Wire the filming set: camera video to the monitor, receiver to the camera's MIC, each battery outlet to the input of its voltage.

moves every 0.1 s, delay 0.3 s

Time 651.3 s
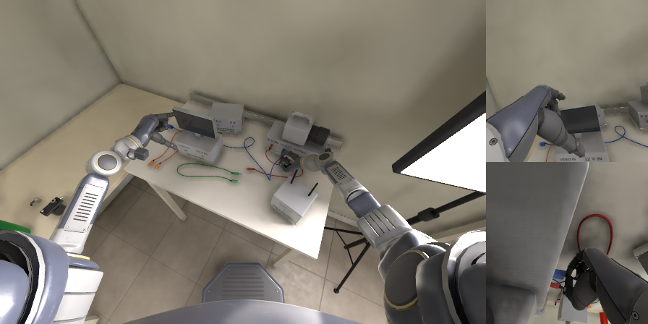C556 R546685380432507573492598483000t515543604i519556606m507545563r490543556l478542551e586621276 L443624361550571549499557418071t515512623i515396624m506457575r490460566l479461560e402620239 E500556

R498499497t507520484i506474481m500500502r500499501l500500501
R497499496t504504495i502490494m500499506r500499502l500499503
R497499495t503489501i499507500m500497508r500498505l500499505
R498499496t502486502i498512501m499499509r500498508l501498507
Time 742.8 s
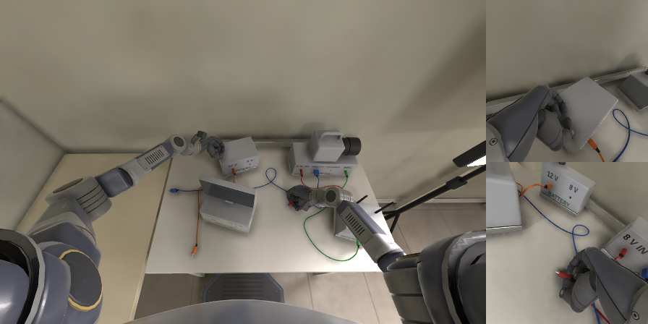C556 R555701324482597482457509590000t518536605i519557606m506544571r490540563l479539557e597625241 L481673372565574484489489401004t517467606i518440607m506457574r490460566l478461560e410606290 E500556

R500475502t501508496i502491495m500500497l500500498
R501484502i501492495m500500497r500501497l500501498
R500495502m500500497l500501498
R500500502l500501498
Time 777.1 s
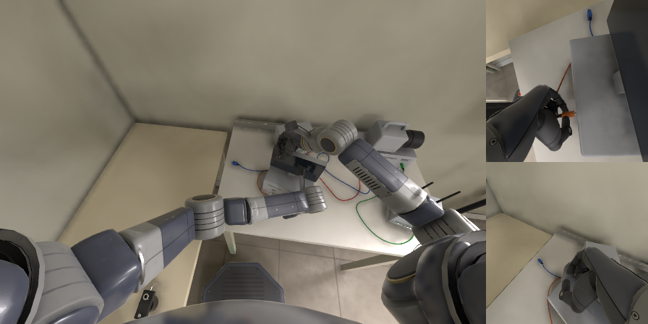C556 R532638347456589491501510599003t517534606i518560607m506544574r490540566l479539559e608607270 L554687319552582524585449492000t514462606i519443608m506455562r489457556l478458551e479617285 E500556

L504496511500498499500t509471474i508531473
L504496511
L505496512501499499500
Ri496515508 Lt511473476
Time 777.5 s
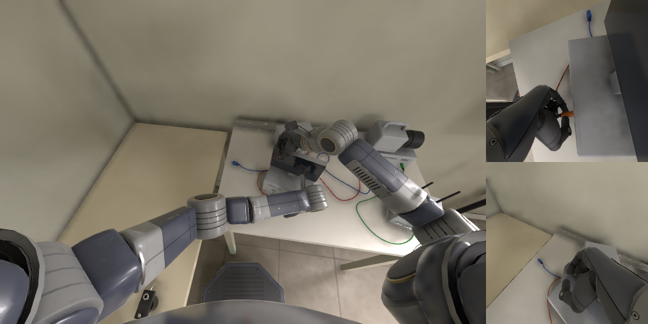C556 R532638347456589491501510599003t517533606i518560607m506544574r490540566l479539559e608607270 L554687321551582525586449493000t513461605i519442607m506455562r489457556l478458551e481616286 E500556

hold
Ri496514508 L504497510
hold
hold
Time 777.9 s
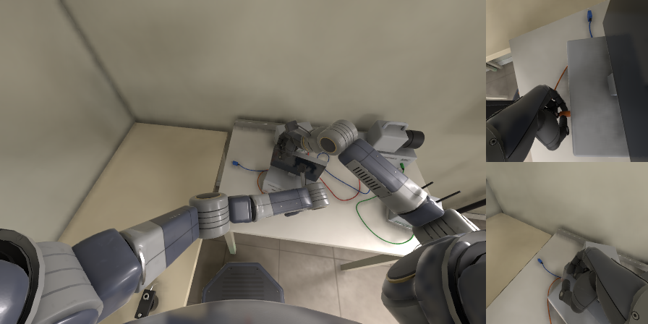C556 R533638347456589491501510599004t517533606i518561607m506544574r490540566l479539559e608607271 L555687322551582526586449494000t510459604i518441607m506455562r489457556l478458551e482615286 E500556

L502498506
L501498503e499502497
Ri496514508 L499499500500500500500e499504494
Ri496514508 L498499497e499506494
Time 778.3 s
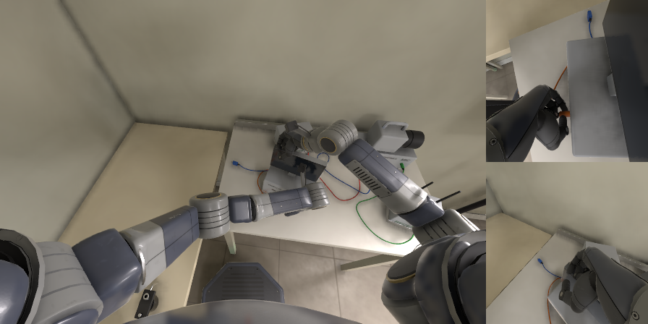C556 R533638347456589491501510599004t517533606i518561607m506544574r490540566l479539559e608607270 L555687322551582526586449494000t510458604i518441607m506455562r489457556l478458551e482615286 E500556

hold
hold
hold
L499500500
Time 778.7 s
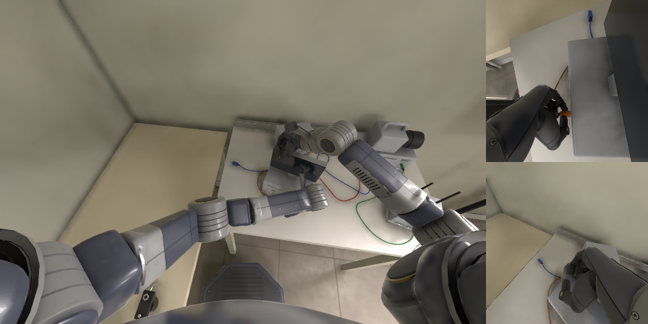C556 R532638347456589491501510599003t517533606i518559606m506544574r490540566l479539559e608607269 L554687321551582526586449494000t511459605i519441608m506455562r489457556l478458551e481617283 E500556

Ri495516508
hold
Ri495517508
L499500501
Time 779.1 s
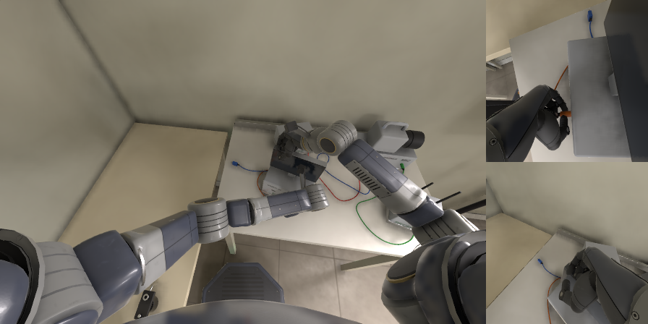C556 R532638347456589491501510599003t517533606i518559606m506544574r490540566l479539559e608607270 L554687321551582526586449494000t511459605i519441607m506455562r489457556l478458551e481617283 E500556

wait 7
Ri495517508
L499500499t510479484i506527481m500501503r500500502l501501501
L498499498t508495496i502510494m500501506r501503503l501502505
L498499498t506509501i499495499m500502508r501502505
Lt505512502i498491500m500500506r500501504
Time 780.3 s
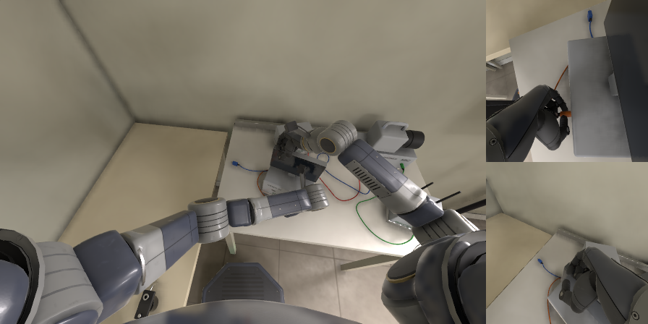C556 R532638347456589491501510599003t517533606i518560606m506544574r490540566l479539559e608607270 L554687321551582526586449494000t511459605i519441607m506455562r489457556l478458551e481617283 E500556

Lt504512503i498491501m500500506r500500503l500500502
Lt501506501m500500502r500500502
Lt500501499i500499500m500500502r500500502l500500502
Li500501500r500500502
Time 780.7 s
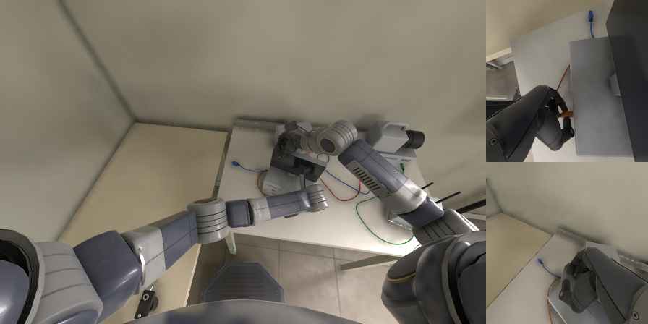C556 R532638347456589491501510599003t517533606i518560606m506544574r490540566l479539559e608607270 L554687320551582526586449494005t517467606i518437607m506457570r490460561l479460556e481618283 E500556

Lt500499499r500500502l500500502
Lr500500502
Ll500501501
hold
L499500500l501501500
L498499500
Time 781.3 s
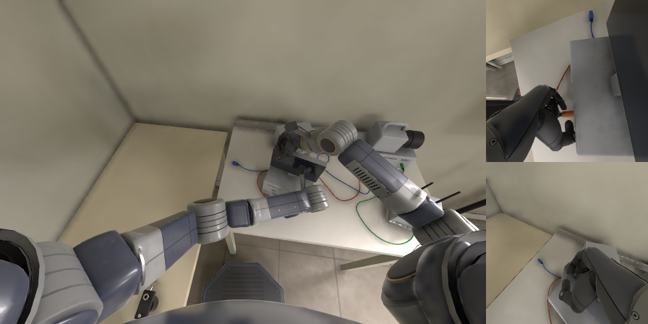C556 R532638347456589491501510599003t517533606i518560606m506544574r490540566l479539559e608607270 L554687320551582526586449494012t517472606i517434608m506456574r490460565l478460559e481618283 E500556

L496495500
L494491500
L493489501
L494489501
L496493500
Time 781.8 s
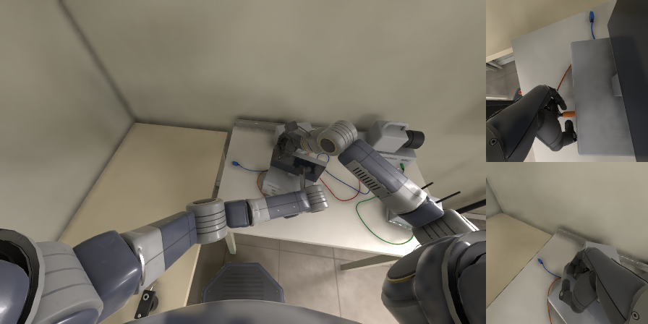C556 R532638347456589491501510599003t517533606i518560606m506544574r490540566l479539559e608607270 L554685320551582526586449494012t518472606i517434608m506456574r490460566l479461559e480618283 E500556

L498498500
hold
hold
hold
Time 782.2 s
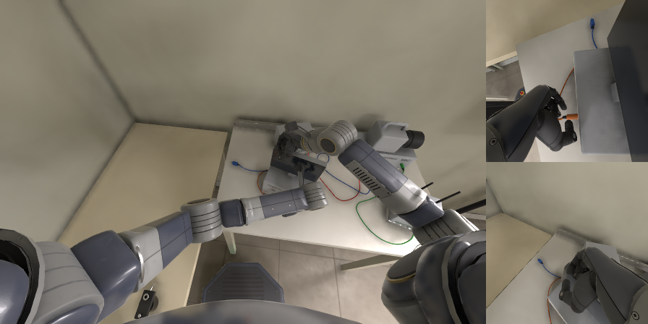C556 R532638347456589491501510599003t517533606i518560606m506544574r490540566l479539559e608607270 L551681319551582526586449494012t518472606i517434608m506456574r490460566l479461559e477619284 E500556

hold
L501501503
hold
L500501502
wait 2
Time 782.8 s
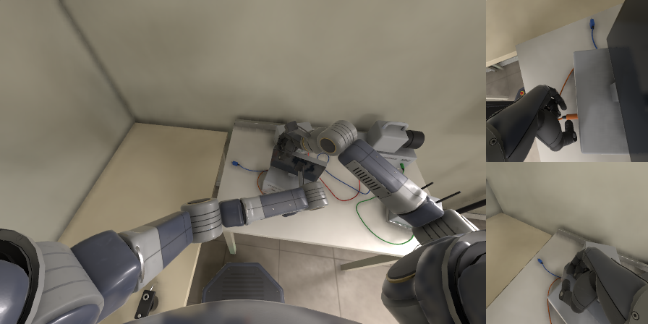C556 R532638347456589491501510599003t517533606i518560606m506544574r490540566l479539559e608607270 L552681320551582526586449494012t518472606i517434608m506456574r490460566l479461559e477619284 E500556

L499495500
L496489499
L487485497
Ri496516508 L476484496e479515490
L464487496
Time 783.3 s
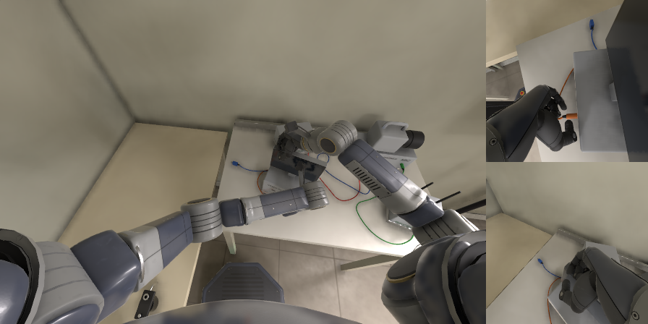C556 R532638347456589491501510599003t517533606i518560606m506544574r490540566l479539559e608607270 L552680320551582526586449494012t518472606i517434608m506456574r490460566l479461559e477619284 E500556

R499514499 L456490497500502501500t500496500i501504500
R499510499 L456489502502506501500t500495500i501505500
R498504499 L459486508503510501500
R497495501i496515508 L462484512504514502500t500499499i500503498
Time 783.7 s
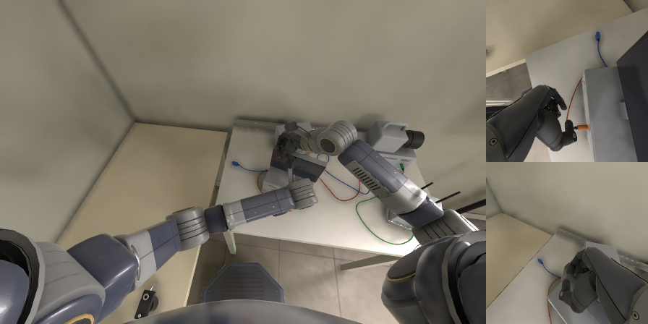C556 R532638347456589491501510599003t517533606i518560606m506544574r490540566l479539559e608607270 L539673317551582526586449494012t518472606i517434608m506456574r490460566l479461559e467625280 E500556

R494487504498501500500t500495500i495519506 L464482515505516503500t501489494i502512493m500500498r500500498l500499498
R483486511500504500500t500491500i497518500 L464481515505516502500t500499500i500502500m500500501r500500501l500499500
R471489517501507500500i500504496e485494530 L463481513505516502500t501492497i502509497m500500499r500500499l500500499e478505482
R462497520502510500500i502491495e476497535 L463480512506517502500t500505503i499494503m500500501r500500501l500500501
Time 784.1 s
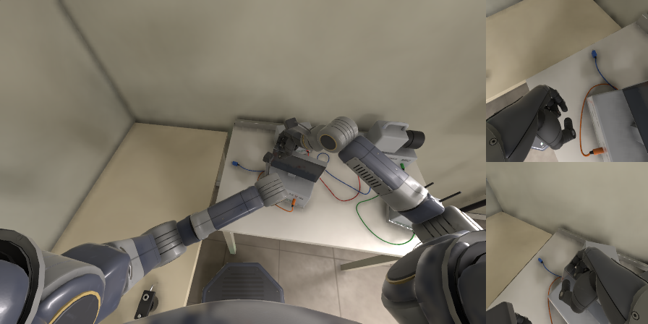C556 R532636346456589489501513599009t517533606i516571613m506544574r490540566l479539559e608606270 L521666320553582520584451476004t518467605i518440607m506456574r490460565l479461559e452631272 E500556

R458506523504511500500i502488496e469502533 L463480513506517502500
R461519522504510500500 L463481514505516503500t499506503i498493503l500500501
R466530520503509500500i501496499 L464482514505516503500
R471539517502508500500 L465482514505517502500
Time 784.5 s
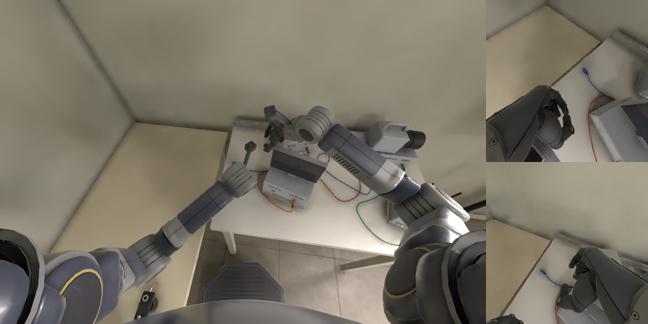C556 R519633355455589496513511599020t517524606i516575610m506544574r490540566l479539559e601604282 L505657326555582513576456452000t518463604i519444606m507457573r490460565l479461559e442634262 E500556

R475544514503507500500e471514506 L465481514505517502500
R479547511503506500500e474513502 L465480513505516502500
R482549509502506500500e474514500 L465480514505516502500
R485551506502505500500e474513499 L465481514506517502500
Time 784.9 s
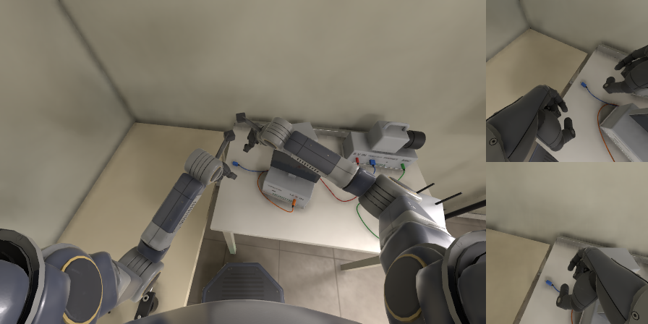C556 R504648364456590505525507596017t517524606i517569608m506544574r490540566l479539559e587609291 L490649333555583505562463431004t517467606i518439608m507457574r490460566l479461559e439635255 E500556

R487552505502504500500e475512498 L464481514506517503500
R489551504501503500500e474510498 L465481513505516503500
R491548503501503500500e474507499 L465481513504516502500
R496536502 L465480513505517502500
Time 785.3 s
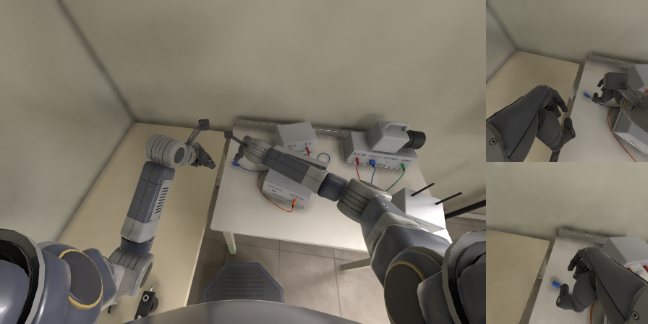C556 R497667368456589510532505595017t517524606i517569608m506544574r490540566l479539559e575614291 L476641338553585499546470417004t517467606i518439608m507457574r490460566l479461559e434634257 E500556

R499523500 L465480513505517502500
R501511499 L466480513505516502500
R501503498 L469481512505515502500e475482514
L476486509504512502500
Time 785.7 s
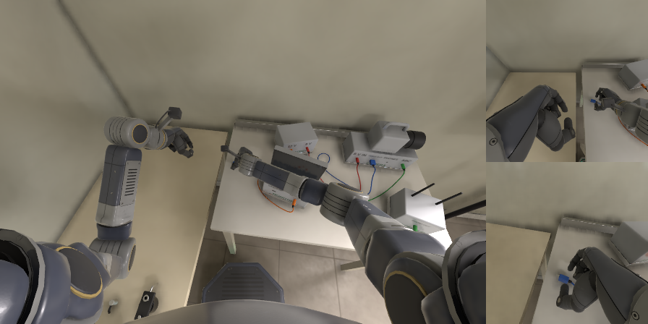C556 R493688370457589513536504593017t517524606i517569608m506544574r490540566l479539559e565618291 L458632345548587491521479405004t517467606i518439608m507457574r490460566l479461559e424630262 E500556

L485491506503508501500
L494495502
hold
hold
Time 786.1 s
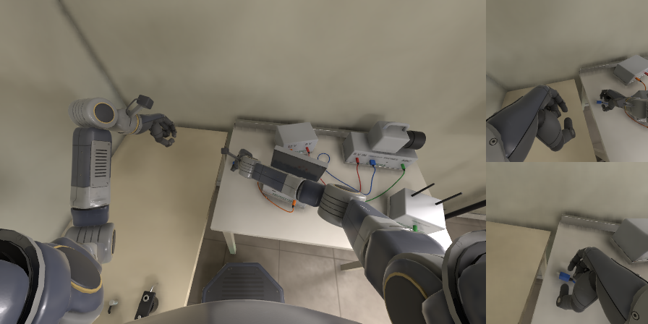C556 R493690370457589513536504593017t517524606i517569608m506544574r490540566l479539559e564618290 L445625350544589487501485401004t517467606i518439608m507457574r490460566l479461559e414623268 E500556

hold
L501500499
R502499499 L501500498
R503499499 L502499497
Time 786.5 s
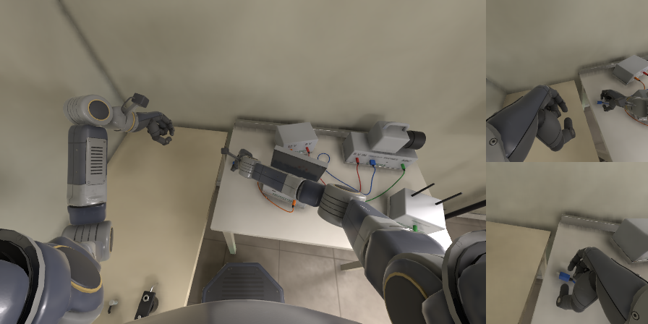C556 R493690370457589513536504593017t517524606i517569608m506544574r490540566l479539559e564618290 L444624351544589487500486401004t517467606i518439608m507457574r490460566l479461559e413622269 E500556

hold
hold
R501500499
hold
R500502503501500501500
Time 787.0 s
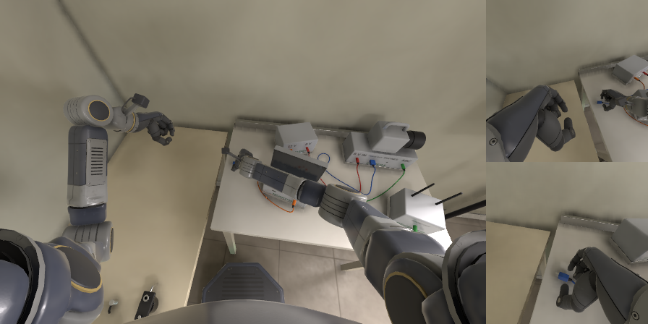C556 R494690370457589513536504593017t517524606i517569608m506544574r490540566l479539559e564618290 L444624350544589487500486401004t517467606i518439608m507457574r490460566l479461559e413622269 E500556

R499508511503501501500
R499513515504501501500
R499514509503501501500
R500512503
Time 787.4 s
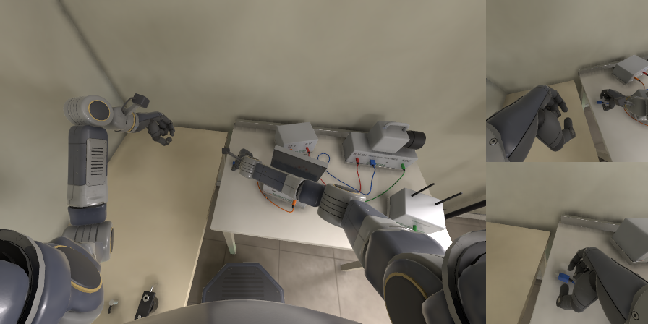C556 R493691371456589514536503593017t517524606i517569608m506544574r490540566l479539559e563618290 L444624350544589487500486401004t517467606i518439608m507457574r490460566l479461559e413622269 E500556

R502507502
R504501505
R505497507
R505495508
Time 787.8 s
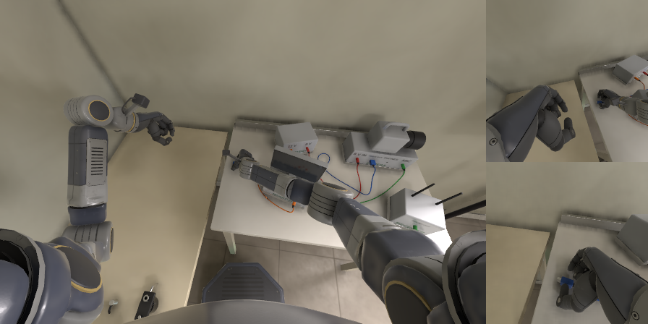C556 R493697375456588517537500593017t517524606i517569608m506544574r490540566l479539559e557618292 L444624350544589487500486401004t517467606i518439608m507457574r490460566l479461559e413622269 E500556

R505496509
R505498509
R505501509
R504501508
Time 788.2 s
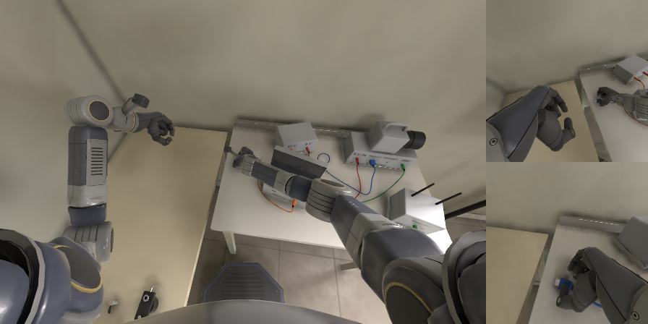C556 R495696379456588518537500593017t517524606i517569608m506544574r490540566l479539559e555616293 L444624350544589487500486401004t517467606i518439608m507457574r490460566l479461559e413622269 E500556

R503501504
R502499497
R499493486e515503497
R497489477e523507493
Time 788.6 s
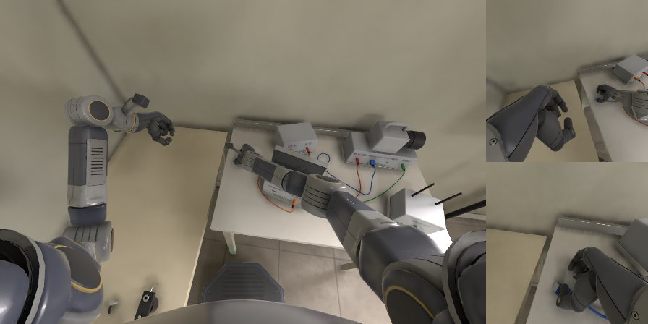C556 R496697383456588518537500593017t517524606i517569608m506544574r490540566l479539559e552614295 L444624350544589487500486401004t517467606i518439608m507457574r490460566l479461559e413622269 E500556

R496487475
R496488479
R498493489
hold
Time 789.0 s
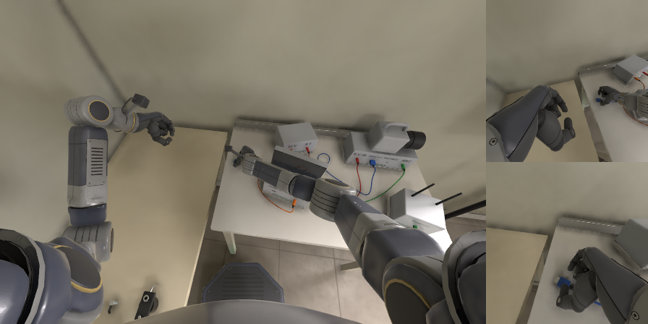C556 R495694377456588518537500593017t517524606i517569608m506544574r490540566l479539559e558616293 L444624350544589487500486401004t517467606i518439608m507457574r490460566l479461559e413622269 E500556

hold
hold
R502507502500505500500
R503514504500510499500 L501499498
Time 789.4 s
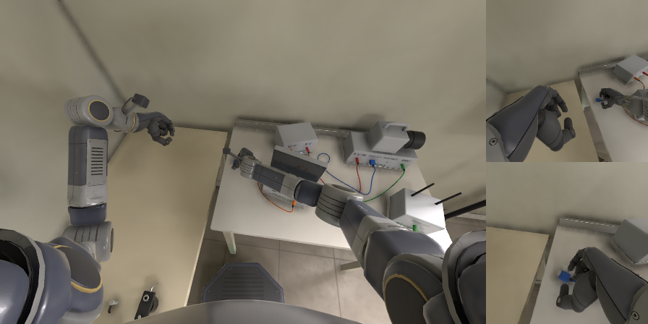C556 R494691373456588518537500593017t517524606i517569608m506544574r490540566l479539559e562618291 L444624350544589487500486401004t517467606i518439608m507457574r490460566l479461559e413622269 E500556

R502516504500509499500
R502515504500507500500
R502512502
R502507499
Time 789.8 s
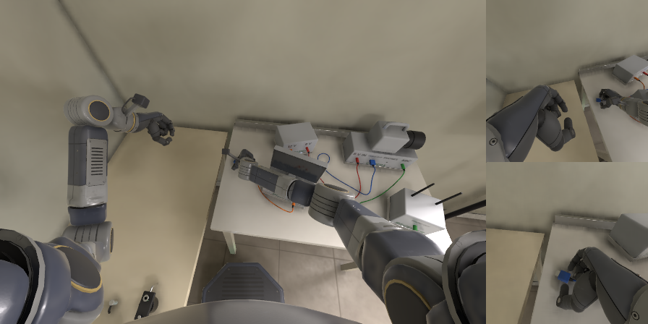C556 R494696375458588521546500589017t517524606i517569608m506544574r490540566l479539559e557618291 L444624350544589487500486401004t517467606i518439608m507457574r490460566l479461559e413622269 E500556

R502503498
hold
hold
Rt500502500i500496500
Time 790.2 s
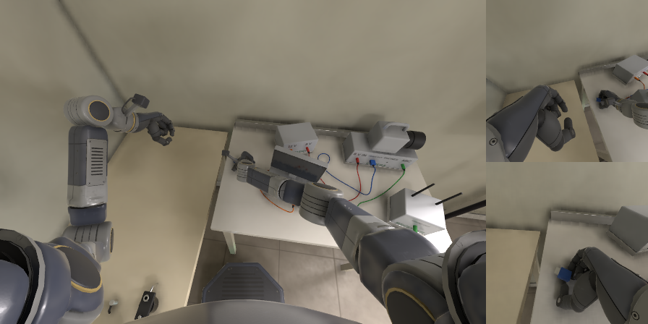C556 R495700376459588523550500587017t517524606i517569608m506544574r490540566l479539559e551618292 L444624350544589487500486401004t517467606i518439608m507457574r490460566l479461559e413622269 E500556

Rt500503500i500495500
Rt500503500i500495500
Rt500503500i501495500
Rt500503500i501495500
Rt500503500i501495500
